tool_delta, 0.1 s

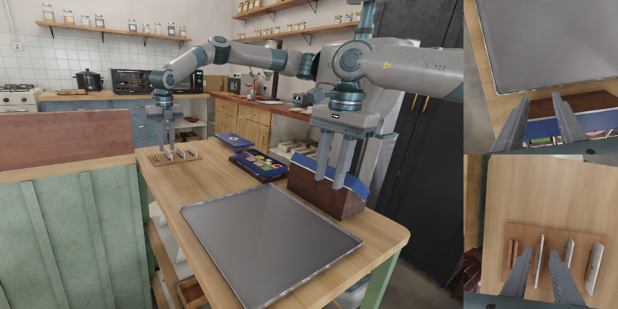R -245 301 850, 0 100 0, 86 0 52, 30. L 241 232 479, 0 100 0, -52 0 86, 39. Base. Camera 345, 2 35 94, 100 -5 0

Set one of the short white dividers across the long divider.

R500500502500500500500 L500500500500500500500 B500500500
